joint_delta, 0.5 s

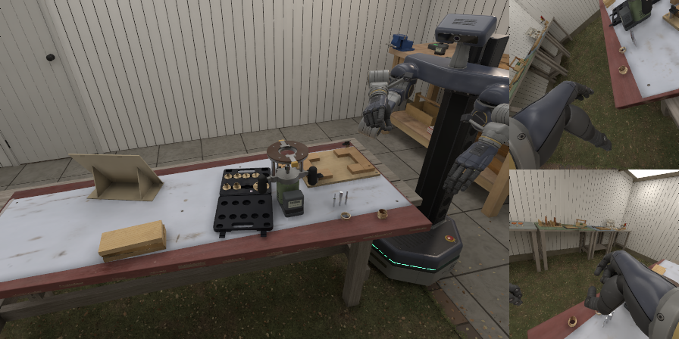R joints -20 76 -10 72 27 -80 27, 587 153 305, 12 61 -78, 87 31 38, 13, tips 17 27 107, 18 67 108, 7 43 74, -10 40 66, -21 39 59. L joints 75 77 -50 111 73 -98 24, 438 344 163, 0 0 -100, -100 0 0, 96, tips 15 12 123, 21 -106 124, 4 -106 125, -13 -107 122, -28 -104 102. Torso joints 411. Base. Camera 1374 750 774, -37 -75 -55, -88 47 -6

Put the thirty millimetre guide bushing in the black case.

R561573250392702543404499t500500500i500500500m500500500r500500500l501500500 L499501501500501499500500
